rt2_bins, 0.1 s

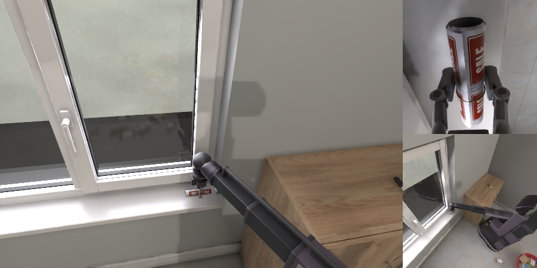R 623 557 47, 0 0 -100, -95 -31 0, 30. Camera -124 511 960, 79 6 -61, 12 -99 5

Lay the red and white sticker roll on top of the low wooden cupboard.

0 128 128 136 128 128 128 160
